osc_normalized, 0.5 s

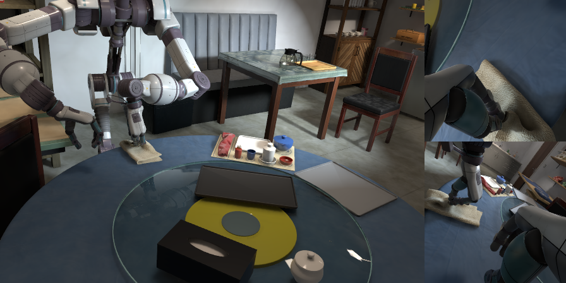R 742 -350 140, 3 14 -99, 20 97 15, 36, tips 21 30 153, 30 86 154, 6 86 154. L 604 -97 43, -39 22 -89, -91 2 40, 0, tips 20 -51 153, 31 -62 155, 6 -59 154. Base. Camera 2048 -608 794, -76 48 -43, 49 86 9

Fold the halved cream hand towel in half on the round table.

[0.000, 0.000, 0.000, 0.000, 0.000, 0.000, 0.39, 0.000, 0.000, 0.000, 0.000, 0.000, 0.000, 0.000, 0.000, 0.000, 0.015, 0.001, 0.027, 0.000, 0.000, 0.000, 1.00, -0.004, 0.132, 0.029, 0.006, -0.119, 0.036, -0.003, -0.110, 0.027, 0.000, 0.000, 0.000]
